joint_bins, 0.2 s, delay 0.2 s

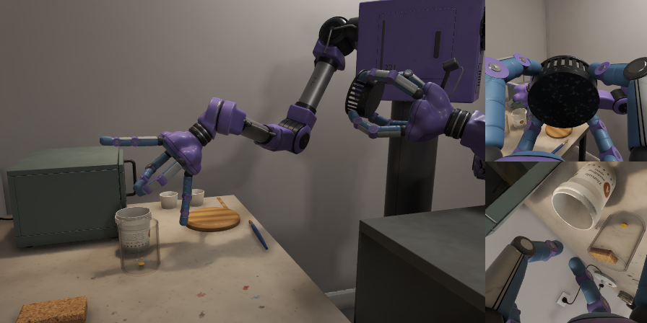R joints 21 14 89 8 -76 -36, 764 -468 167, 67 -42 -61, 52 85 -1, 20, tips 0 -20 179, 146 0 157, 0 20 179, -144 0 160. L joints 6 -3 107 135 -105 101, 480 -13 385, -3 -97 26, -70 21 69, 95, tips 0 56 179, 61 0 179, 0 -59 179, -54 -1 179. Camera 1424 273 440, -81 -54 -21, -56 83 -1

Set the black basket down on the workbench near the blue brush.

106 127 141 95 184 107 26 128 128 128 128 128 128 128 128 128 128 128 128 128 128 128 128 128 128 105 128 128 128 128 128 128 128 128 128 128 128 128
